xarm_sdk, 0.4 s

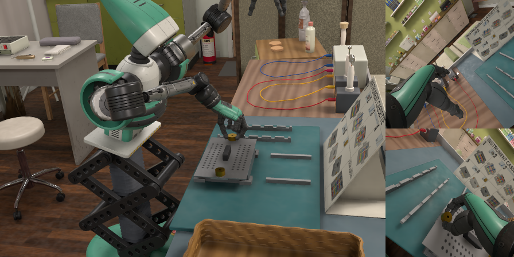R 442 -53 73, 0 0 -100, 95 31 -1, 21, tips 16 28 124, 24 65 126, 6 64 125, -10 43 56, -22 42 51. L 480 280 410, 0 0 -100, -100 0 0, 96, tips 15 12 123, 21 -106 124, 4 -106 125, -13 -107 122, -28 -104 102. Base. Camera 893 -1366 765, -37 82 -43, 92 38 -8
right.set_servo_cartesian([442.3, -53.4, 73.1, -179.7, 0.1, 108.1])
right.set_gripper_position(189)
right.move_thumb(15.9, 28.0, 124.5)
right.move_index(24.1, 65.0, 125.7)
right.move_middle(6.0, 63.7, 124.7)
right.move_ring(-9.7, 42.5, 55.9)
right.move_little(-21.8, 41.5, 50.9)
left.set_servo_cartesian([479.9, 280.4, 409.7, 180.0, 0.0, -89.9])
left.set_gripper_position(850)
left.move_thumb(15.1, 12.0, 123.1)
left.move_index(21.1, -105.7, 124.2)
left.move_middle(4.0, -106.2, 125.3)
left.move_ring(-12.5, -106.9, 121.5)
left.move_little(-28.1, -104.4, 102.2)
base.move(0.0, 0.0, 0.0)

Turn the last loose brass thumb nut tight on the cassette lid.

right.set_servo_cartesian([443.3, -54.2, 72.8, -180.0, 0.2, 55.2])
right.set_gripper_position(68)
right.move_thumb(15.8, 32.4, 123.5)
right.move_index(24.0, 61.5, 125.6)
right.move_middle(6.0, 61.3, 124.6)
right.move_ring(-9.9, 42.0, 56.3)
right.move_little(-21.2, 40.7, 51.7)
left.set_servo_cartesian([480.5, 280.4, 409.5, 180.0, 0.0, -89.9])
base.move(-0.1, -0.1, 0.0)
